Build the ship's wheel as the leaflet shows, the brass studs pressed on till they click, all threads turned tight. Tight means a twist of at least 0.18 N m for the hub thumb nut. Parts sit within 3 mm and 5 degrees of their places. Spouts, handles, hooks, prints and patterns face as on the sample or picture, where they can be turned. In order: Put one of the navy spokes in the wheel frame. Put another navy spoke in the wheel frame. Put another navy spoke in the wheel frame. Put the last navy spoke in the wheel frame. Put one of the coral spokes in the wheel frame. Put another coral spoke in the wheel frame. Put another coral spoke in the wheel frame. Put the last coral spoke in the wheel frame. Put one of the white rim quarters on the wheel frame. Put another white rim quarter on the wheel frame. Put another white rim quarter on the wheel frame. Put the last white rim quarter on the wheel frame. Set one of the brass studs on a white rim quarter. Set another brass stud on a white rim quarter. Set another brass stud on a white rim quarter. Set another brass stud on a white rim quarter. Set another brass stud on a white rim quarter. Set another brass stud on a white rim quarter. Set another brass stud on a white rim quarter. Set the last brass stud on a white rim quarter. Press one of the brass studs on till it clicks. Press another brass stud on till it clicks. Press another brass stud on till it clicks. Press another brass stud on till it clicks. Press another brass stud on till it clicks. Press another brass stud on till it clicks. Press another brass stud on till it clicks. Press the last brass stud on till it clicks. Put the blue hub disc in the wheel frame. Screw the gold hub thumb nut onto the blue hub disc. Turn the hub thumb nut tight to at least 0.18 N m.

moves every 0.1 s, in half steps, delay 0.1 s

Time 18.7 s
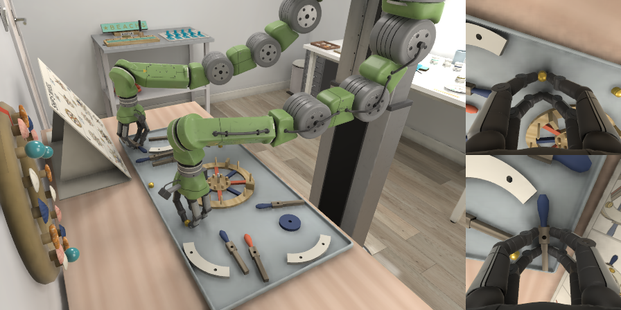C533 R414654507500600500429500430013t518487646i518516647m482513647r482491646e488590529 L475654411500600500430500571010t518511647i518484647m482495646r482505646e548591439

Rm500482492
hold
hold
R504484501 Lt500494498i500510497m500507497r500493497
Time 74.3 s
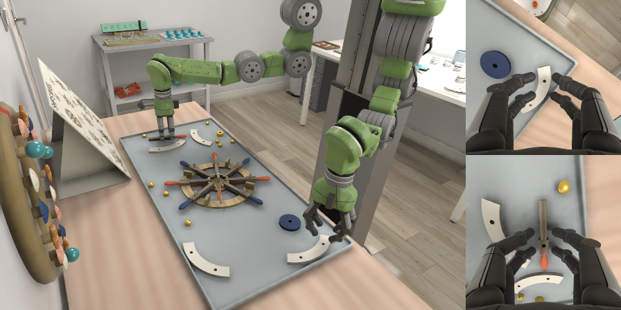C533 R440653520500600500475500597027t518479647i518522647m482522647r482479647e515592538 L558645392500600500587500450025t519520646i518480646m482479647r482520647e600607453

R502508501
hold
hold
Rt500504500i500497500m500497500r500503500
Rt500506500i500495500m500494500r500505500
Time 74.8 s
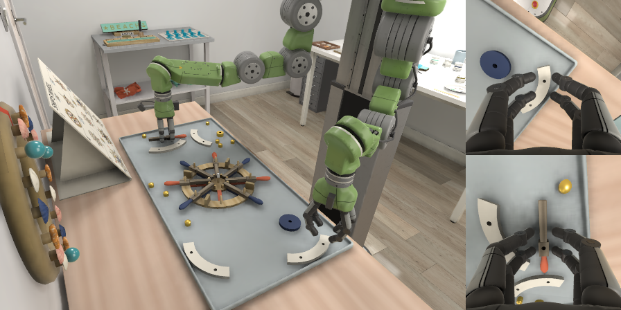C533 R440654520499600500474500597027t518479647i518522647m482522647r482479647e515592538 L558645392500600500587500450025t519520646i518480646m482479647r482520647e600607453

Rt500506500
Rt500506500i500495500m500494500r500506500
R502500501t500506500i500495500m500494500r500506500
Rt500506500i500495500m500494500r500506500
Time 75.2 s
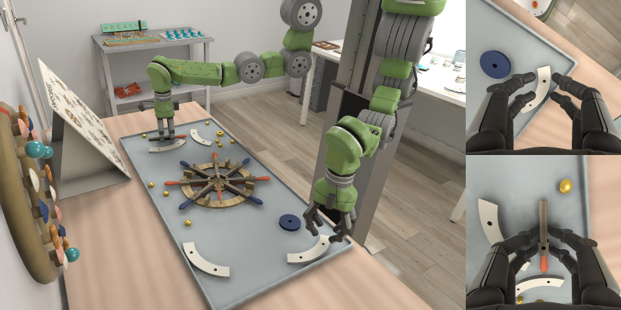C533 R440654520500600500474500597013t518487647i518516647m482516647r482481647e515592538 L558645392500600500587500450025t519520646i518480646m482479647r482520647e600607453

R501500503500500500500t500506499i500495500m500494499r500507499
Rt500503499i500496499m500495498r500506498
Rt500507496i500490495m500489495r500513495
Rt500511494i500484492m500483492r500519492
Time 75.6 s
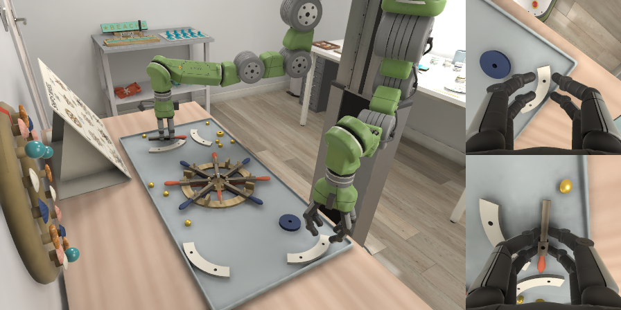C533 R440654520500600500475500597009t518489647i518514647m482514647r482483648e515592538 L558645392500600500587500450025t519520646i518480646m482479647r482520647e600607453

Rt500512494i500483492m500482492r500519492
Ri500484493
Rt500511495
R502500501
hold
R502498501
R502484501
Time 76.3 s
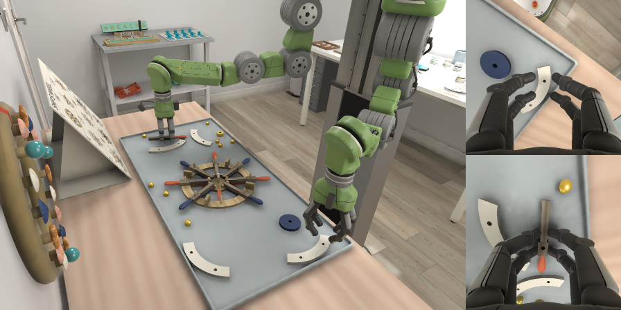C533 R440654520500600500475500597007t518490646i518513646m482513647r482484647e515592538 L558645392500600500587500450025t519520646i518480646m482479647r482520647e600607453

R503468499
R507450493500504500500
R515442481500510500500
R530450450500526500500
